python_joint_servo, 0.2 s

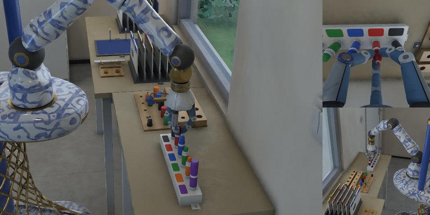R joints -8 39 -18 92 18 52 -100, 565 -31 95, 0 4 -100, 13 99 4, 11, tips 0 -11 145, 13 7 146, -12 7 146. Torso joints 509. Base. Camera 758 -1243 867, -18 85 -49, 98 22 3
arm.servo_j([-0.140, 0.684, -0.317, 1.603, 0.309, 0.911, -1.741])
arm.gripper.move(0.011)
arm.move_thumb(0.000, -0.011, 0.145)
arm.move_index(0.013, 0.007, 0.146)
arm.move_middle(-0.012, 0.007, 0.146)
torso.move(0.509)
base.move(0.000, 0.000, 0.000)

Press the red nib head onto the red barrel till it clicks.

arm.servo_j([-0.152, 0.679, -0.333, 1.600, 0.316, 0.921, -1.746])
arm.gripper.move(0.013)
arm.move_thumb(0.000, -0.012, 0.145)
arm.move_index(0.014, 0.008, 0.146)
arm.move_middle(-0.013, 0.008, 0.146)
